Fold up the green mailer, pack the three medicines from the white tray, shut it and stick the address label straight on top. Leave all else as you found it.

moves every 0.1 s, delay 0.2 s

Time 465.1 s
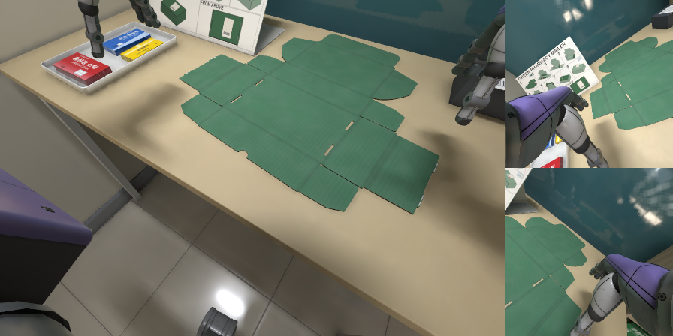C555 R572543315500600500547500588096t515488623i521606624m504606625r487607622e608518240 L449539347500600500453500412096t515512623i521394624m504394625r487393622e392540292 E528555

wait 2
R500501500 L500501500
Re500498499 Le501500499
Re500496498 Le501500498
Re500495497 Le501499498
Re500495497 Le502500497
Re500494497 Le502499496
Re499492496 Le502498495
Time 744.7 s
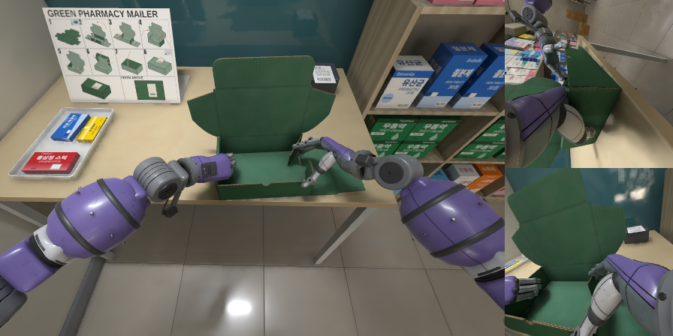C554 R532614340425566501498495600096t515481619i521602625m503605625r488600622e599583247 L476625345493570571401501489004t514461623i521443623m504441623r487441621e407582256 E500554

R497471499500499499500t500513504i500494502m500496501
R492478501504492496500t500515504i499492502m500495500r499499500
R488490504508484492500t500496499i500502499m500500499r499498500
R486497507510479489500t500496500i500500498m500496499r500492500
R485497507510478488500t500501501i500497498m500491500r500488500
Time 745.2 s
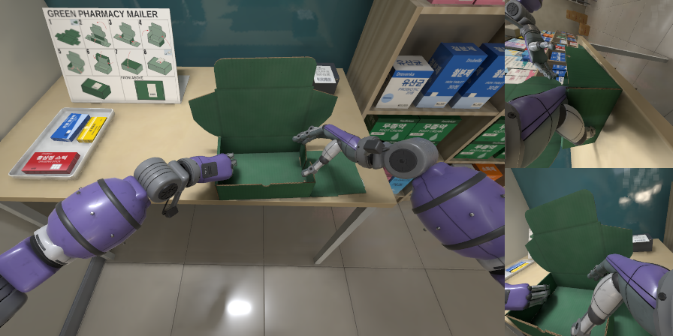C554 R530603339428569499491492599087t515495624i521595627m504600626r487599622e602580248 L477625345493570571401502489004t514461623i521443623m504441623r487440621e407582256 E500554

R485497506510479489500t500506502i500494499m500488500r500488500
R485497506511479489500t500507501i500492499m500488500r500489500
R485497506511479489500t500509501i500489500m500489500r500495500
R491498505507486493500t500512500i500490500m500495500r500496500
R496500503t500511500i500495500m500496500
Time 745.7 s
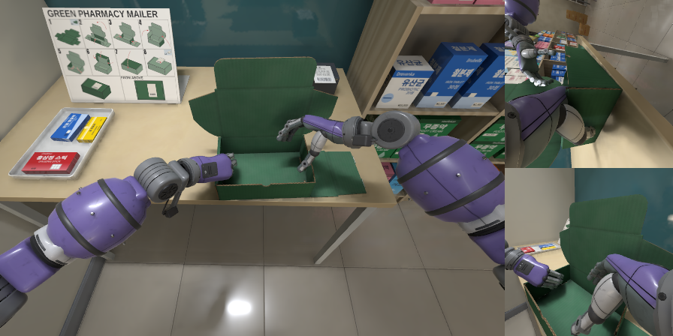C554 R523602341446584489451480585076t515496624i521588625m504586625r487583622e598577261 L477625345493570571401501489004t514461623i521443623m504441623r487440621e407582256 E500554

Rt500510500i500498500r500499500
R500501502500500500500t500502500i500497500m500497500 L500501502500500500500
Rt500508499i500494499m500496499
Rt501515499i500491499m500495499
Rt501516498i500492499
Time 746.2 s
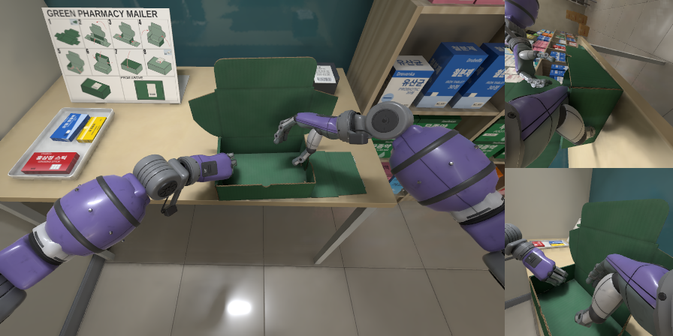C554 R522602341451586488443478579055t515510625i521579626m504580625r487581622e596576265 L477625344493573568401501489004t514460623i521442623m504440623r487440621e407581256 E500554

Rt501513498
Rt499495501i500505501m500501501r500496500
Rt499487502i500510501m500505501r501500500
Rr500501500
hold
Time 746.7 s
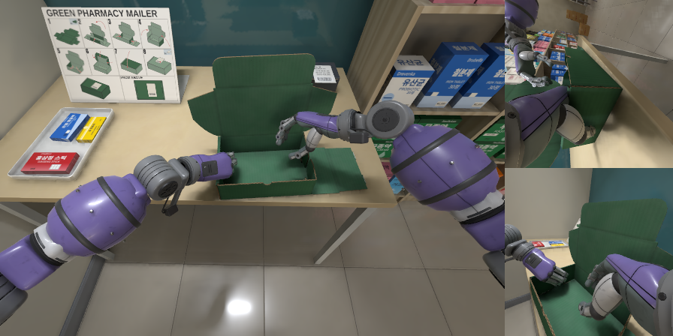C554 R522601341451586489443478579038t516522624i521574625m504576625r487579622e596576265 L477625345493571570401501489004t515460623i521442623m504440623r487440621e407581256 E500554

L500504499t504471485r501505498
R498501499501497498500 L500511499503500500500
R495500499502494496500 L500519499506501501500
R491499501505488493500 L499521498506501501500
R487499504508483491500
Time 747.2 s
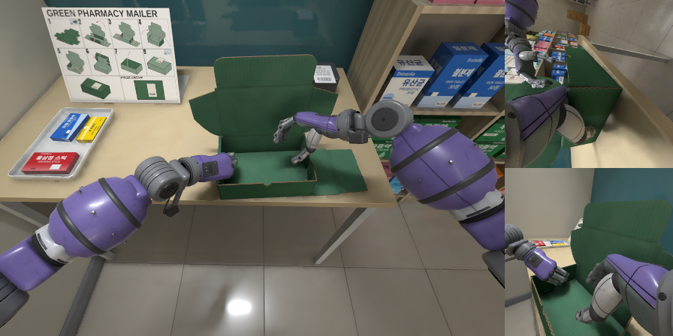C554 R521601341453587488441478578052t515513625i521580625m504580625r487581622e596576265 L477625346494569572401502489004t515460623i521442623m504440623r487440622e407582256 E500554

R484498505510480490500 L497520499
R484498505511479489500
R485497505511479488500
R485497505511479488500
R485497504510479488500
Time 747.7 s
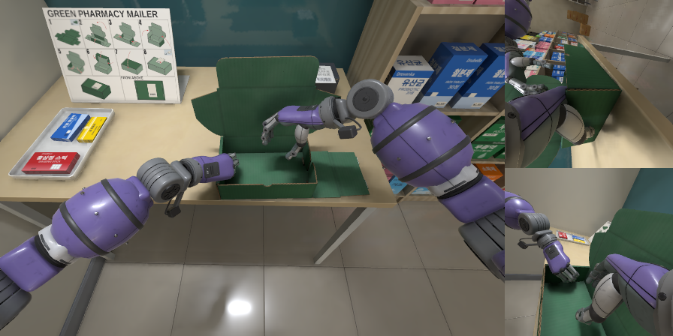C554 R515601342471595491417480551052t515513625i521580625m504580625r487581622e590573275 L478626346494569572401502489004t513460623i521442623m504440624r487439622e408582256 E500554

R484498504510479489500
R485498504511479489500
R484499504511479489500
R479500506508483491500
R473503509505489494500
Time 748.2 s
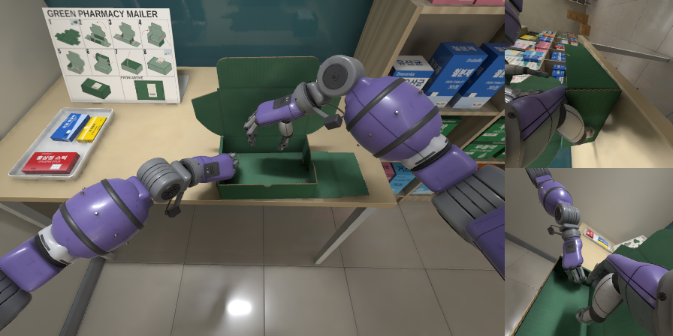C554 R509600344491600502402491517052t515513625i521580625m504580625r487581622e582568286 L478626346494569572401502489004t513460623i521442623m504440624r487439622e408583256 E500554

R466507512503494497500
R460510514
R461516515
R468521514
R481517509
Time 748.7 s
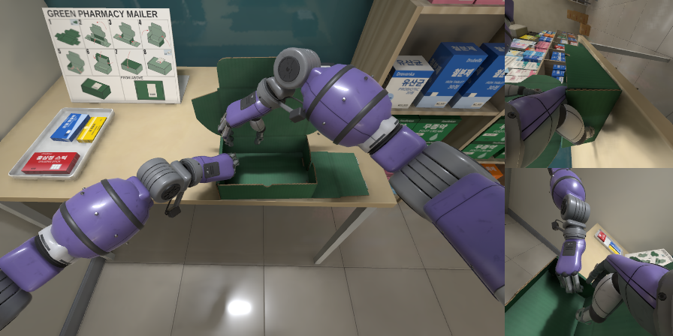C554 R492602349500599510400500498052t515513625i521580625m504580625r487581622e567565294 L478626346494569572401502489004t513460623i521442623m504440624r487439622e408583256 E500554

hold
hold
R500501502
hold
R500501502
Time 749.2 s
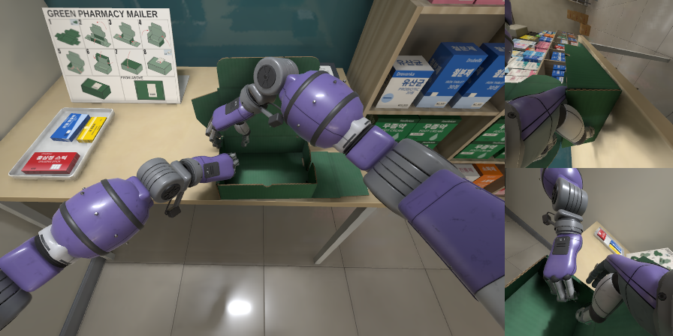C554 R486607351500599510400500498052t515513625i521580625m504580625r487581622e558565296 L478626346494569572401502489004t513460623i521442623m504440624r487439622e408583256 E500554

R503502503500502500500
R507504504500505500500
R507507504
R504508503
R500508502
R499508502
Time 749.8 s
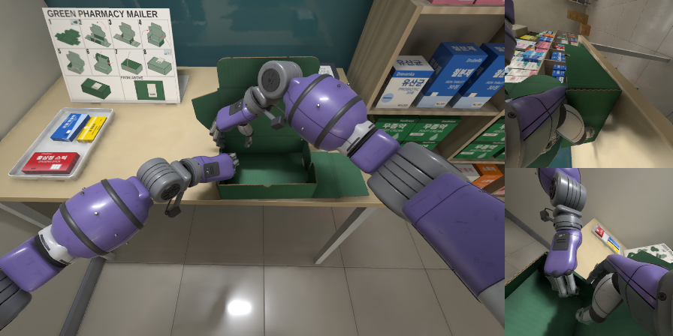C554 R488609352500599511400500503052t515513625i521580625m504580625r487581622e559566295 L478626346494569572401502489004t513460623i521442623m504440624r487439622e408583256 E500554

R499509501
R500509501
R500509501499501499500i501504500
hold
Ri501505501
